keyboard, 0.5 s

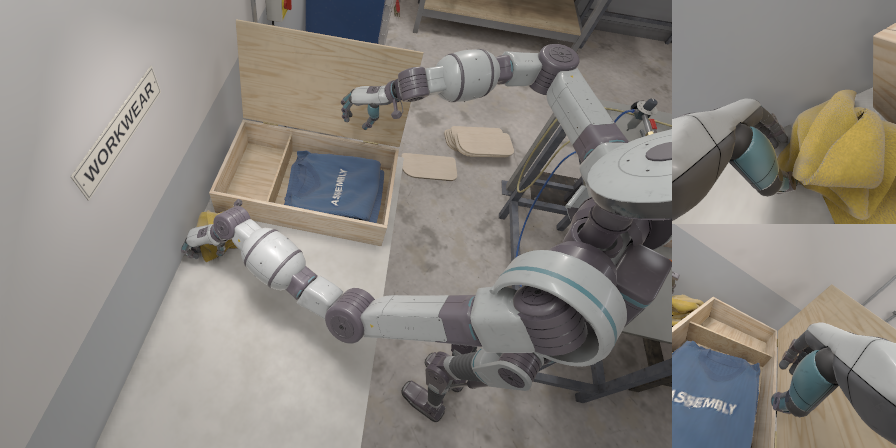R 133 975 1050, -13 98 12, -89 -17 42, 45, tips 21 25 153, 30 90 155, 5 91 155. L -357 1266 691, -1 100 -1, 100 1 -1, 56, tips 21 -20 153, 30 -96 154, 6 -96 154. Base. Camera 2146, 5 84 54, 100 -6 0

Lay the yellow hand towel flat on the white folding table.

L> d1 f4 w3
